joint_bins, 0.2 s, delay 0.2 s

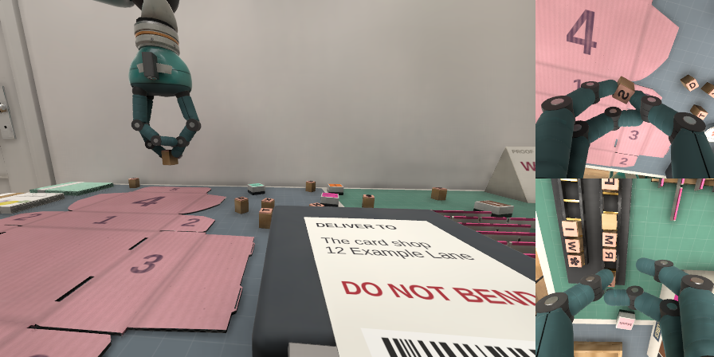R joints 107 126 -76 134 107 -80 26, 336 -400 80, 3 1 -100, 99 12 3, 7, tips 0 -21 145, 12 20 147, -12 -13 126. L joints 129 76 -86 107 -73 88 -21, 501 206 112, 1 0 -100, 18 -98 0, 0, tips 0 13 145, 12 -15 146, -12 11 127. Torso joints 349. Base. Camera 183 8 125, 98 9 -19, 9 -100 0

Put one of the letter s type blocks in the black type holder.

129 126 127 122 129 126 101 15 128 128 128 128 128 128 128 128 128 136 105 129 136 130 123 134 0 128 128 128 128 128 128 128 128 128 128 128 128 128
